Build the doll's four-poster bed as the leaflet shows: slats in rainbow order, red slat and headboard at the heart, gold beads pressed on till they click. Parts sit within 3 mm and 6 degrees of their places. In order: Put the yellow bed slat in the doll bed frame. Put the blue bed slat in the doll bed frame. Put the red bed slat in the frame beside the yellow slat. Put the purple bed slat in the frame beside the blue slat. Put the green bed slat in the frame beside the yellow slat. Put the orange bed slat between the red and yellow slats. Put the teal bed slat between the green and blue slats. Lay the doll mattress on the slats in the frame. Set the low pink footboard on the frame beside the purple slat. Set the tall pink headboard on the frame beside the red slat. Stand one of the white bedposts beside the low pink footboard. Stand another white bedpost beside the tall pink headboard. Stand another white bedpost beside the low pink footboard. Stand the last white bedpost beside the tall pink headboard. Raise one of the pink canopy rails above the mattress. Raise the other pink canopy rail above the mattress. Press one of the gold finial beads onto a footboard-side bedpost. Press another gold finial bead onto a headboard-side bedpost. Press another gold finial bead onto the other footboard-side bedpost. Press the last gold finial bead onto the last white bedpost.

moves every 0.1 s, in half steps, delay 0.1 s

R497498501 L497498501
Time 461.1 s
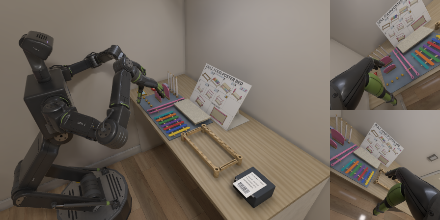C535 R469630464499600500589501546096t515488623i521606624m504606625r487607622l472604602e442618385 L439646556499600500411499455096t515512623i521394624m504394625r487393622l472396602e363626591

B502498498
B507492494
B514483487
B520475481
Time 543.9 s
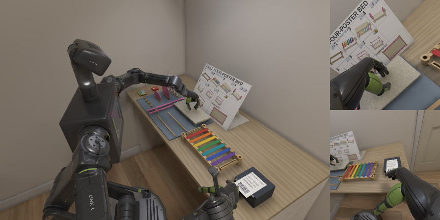C535 R531665363466565568594518530096t515488623i521606624m504606625r487607622l472604602e454631293 L527687523501600499406501466023t514472624i524434626m506434626r490460566l478461559e437641551

L489508546502478501500e487488507
L493516526500488500500
L496510512
hold
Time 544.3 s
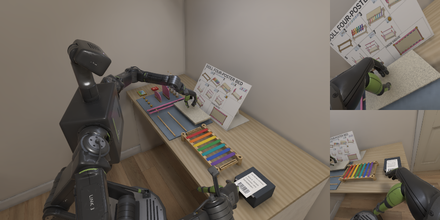C535 R531665363466565568594518530096t515488623i521606624m504606625r487607622l472604602e454631293 L525689531501600499412500453023t514472624i524434626m506434626r490460566l478461559e434639552

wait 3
L499498497
L500498496
hold
hold
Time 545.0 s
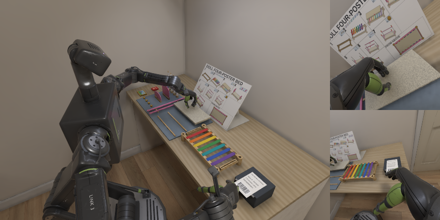C535 R531665363466565568594518530096t515488623i521606624m504606625r487607622l472604602e454631293 L525690531501600499412500453023t514472624i524434626m506434626r490460566l478461559e434639552

hold
Lt500502501i500497500
Lt500516502i501480500m500489501r500500506l501500502
Lt500539498i500457494m500467498r498492527l501500517
Lt500554487i499450488m499452492r495456548l497481540
Lt499546483i497459484m498451484r493421536l492439539
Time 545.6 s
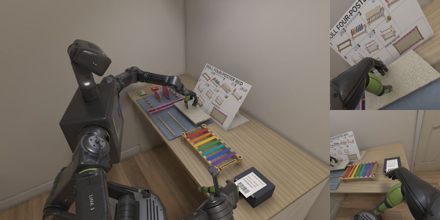C535 R531665363466565568594518530096t515488623i521606624m504606625r487607622l472604602e454631293 L525690531501600499412500453054t514488626i524415626m506422626r491460575l479462564e434639552

Lt500529483i497478488r496424513l489419511
Lt501512490i498488491r503454494l493433485
Lt501505495m500492495r504484494l498468479
Lr503490494l500490489
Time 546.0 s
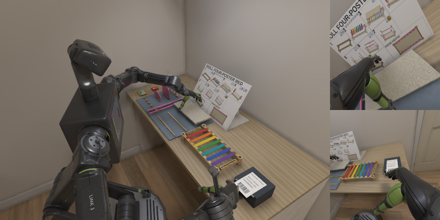C535 R531665363466565568594518530096t515488623i521606624m504606625r487607622l472604602e454631293 L525690531501600499412500453096t514535608i521374610m504374611r484380610l469385594e434639552

L497502501t500496504i500504504m500504504r502500502l503504504
L499508502t500490508i500509508m500506504l502503504
L500514504t500493506i500505504m500506504r500504504l501504504
L500514504502500501500i500506504m500505504r500504504l501503503
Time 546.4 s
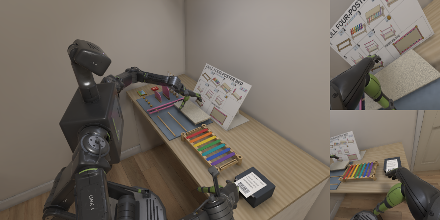C535 R531665363466565568594518530096t515488623i521606624m504606625r487607622l472604602e454631293 L525691531501600499412500453096t515532610i521375611m504374613r487375609l471380589e434640552

L501514503
L499516502
L499516502t500499501r500501500
L498516499i500499499
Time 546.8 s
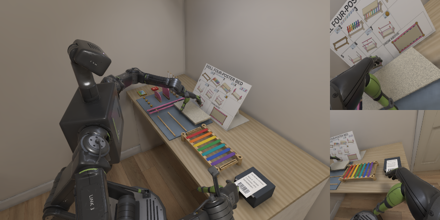C535 R531665363466565568594518530096t515488623i521606624m504606625r487607622l472604602e454631293 L526694532500600500412500453096t515528613i521380615m504379616r487379613l472382592e434641552

L498514499t500499500i500501500m500502500
L498514499t500501499i500500501m499500500
L498512499t500499500i500500501m500501500
Lm500499500
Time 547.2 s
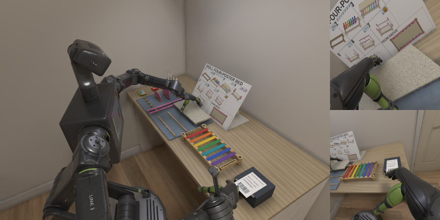C535 R531665363466565568594518530096t515488623i521606624m504606625r487607622l472604602e454631293 L526698532500600500412500453096t515527614i521381615m504380616r487379613l472383592e434642551

hold
Lt500497502i500507504m500505504r500506504l500504504
Lt500488507i500513508m500512508r500512508l500510508
Lm500512508l500510508
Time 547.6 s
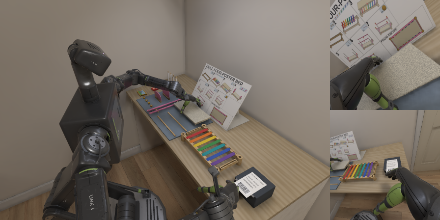C535 R531665363466565568594518530096t515488623i521606624m504606625r487607622l472604602e454631293 L526699532500600500412500453096t515526615i521381616m504380617r487380613l472383592e434643551

Lt500491505i500502501m500511505r500511505l500510507
L497500501499500502500t500499501i500503501m500500499r500501500l500505503
Lt499497500i500505501m500500498r500501500
Lt499491502i500508503m500501499
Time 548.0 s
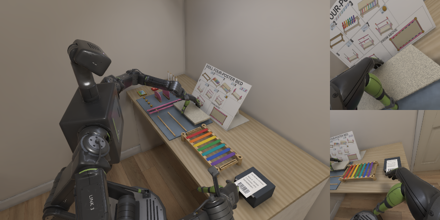C535 R531665363466565568594518530096t515488623i521606624m504606625r487607622l472604602e454631293 L526699532500600500412500453096t516521619i521388621m504389624r487389620l472395602e434643551

Lt499489503m500503501r500501500
Lt499489503i500511504m500506502l500502501
Lt498489503i500512505m500507502
Lt498491502i500513505m500508502
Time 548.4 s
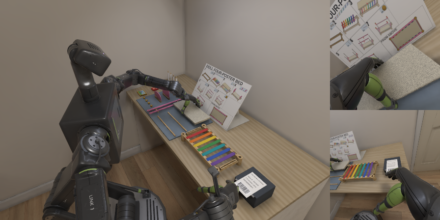C535 R531665363466565568594518530096t515488623i521606624m504606625r487607622l472604602e454631293 L526699532500600500412500453096t516518620i521387621m504388622r487387618l472396602e434643551

hold
hold
L499478502
L499456497
